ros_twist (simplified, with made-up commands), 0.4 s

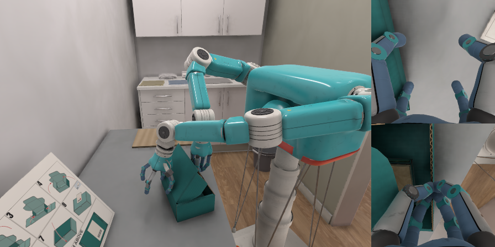R 432 -29 895, 5 0 -100, -70 71 -3, 0, tips 0 -5 124, 6 0 124, 0 5 123, -6 0 124. L 619 -11 889, 31 0 -95, 67 71 21, 92, tips 0 51 123, 53 0 123, 0 -54 123, -51 0 123. Base. Camera 710 565 1374, -32 -86 -40, -94 35 -1

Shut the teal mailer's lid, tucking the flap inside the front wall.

right_twist: {linear: {x: 0.001, y: 0.000, z: -0.030}, angular: {x: 0.00, y: -0.07, z: 0.00}}
right_gripper: {position: 0.000}
right_thumb: {thumb_x: 0.000, thumb_y: 0.000, thumb_z: 0.000}
right_index: {index_x: 0.000, index_y: 0.000, index_z: 0.000}
right_middle: {middle_x: 0.000, middle_y: 0.000, middle_z: 0.000}
right_ring: {ring_x: 0.000, ring_y: 0.000, ring_z: 0.000}
left_twist: {linear: {x: -0.008, y: 0.022, z: 0.043}, angular: {x: 0.00, y: 0.09, z: 0.00}}
left_gripper: {position: 0.094}
left_thumb: {thumb_x: 0.000, thumb_y: 0.000, thumb_z: 0.000}
left_index: {index_x: -0.003, index_y: 0.000, index_z: -0.001}
left_middle: {middle_x: 0.000, middle_y: 0.005, middle_z: 0.001}
left_ring: {ring_x: 0.000, ring_y: 0.000, ring_z: 0.000}
cmd_vel: {linear: {x: 0.000, y: 0.000}, angular: {z: 0.000}}
